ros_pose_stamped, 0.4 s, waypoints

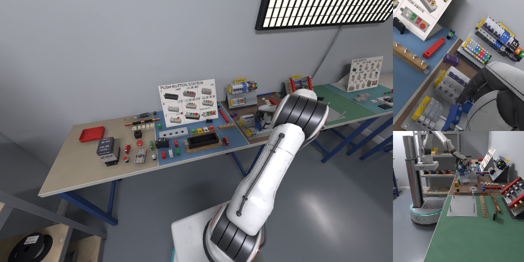R 550 -510 939, 1 0 -100, 100 -6 1, 32, tips 21 30 176, 21 103 178, 9 64 89, -15 61 79, -31 59 72. Base. Head -19 45. Camera 18 127 1588, 67 -23 -71, -32 -95 0
pose: {position: {x: 0.5496, y: -0.5095, z: 0.9390}, orientation: {x: 0.727, y: 0.687, z: 0.002, w: 0.003}}
gripper: {position: 0.0317}
thumb: {thumb_x: 0.0213, thumb_y: 0.0301, thumb_z: 0.1764}
index: {index_x: 0.0215, index_y: 0.1025, index_z: 0.1777}
middle: {middle_x: 0.0091, middle_y: 0.0638, middle_z: 0.0890}
ring: {ring_x: -0.0147, ring_y: 0.0610, ring_z: 0.0792}
little: {little_x: -0.0312, little_y: 0.0591, little_z: 0.0719}
base: {forward: 0.0000, left: 0.0000, turn_left: 0.000}
head: {pan: -0.329, tilt: 0.784}

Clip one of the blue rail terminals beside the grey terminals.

pose: {position: {x: 0.5496, y: -0.5095, z: 0.9350}, orientation: {x: 0.728, y: 0.685, z: 0.001, w: 0.004}}
gripper: {position: 0.0161}
thumb: {thumb_x: 0.0221, thumb_y: 0.0403, thumb_z: 0.1748}
index: {index_x: 0.0225, index_y: 0.0928, index_z: 0.1762}
middle: {middle_x: 0.0092, middle_y: 0.0633, middle_z: 0.0892}
ring: {ring_x: -0.0146, ring_y: 0.0608, ring_z: 0.0791}
little: {little_x: -0.0305, little_y: 0.0590, little_z: 0.0719}
base: {forward: -0.0003, left: 0.0002, turn_left: 0.000}
head: {pan: -0.327, tilt: 0.784}
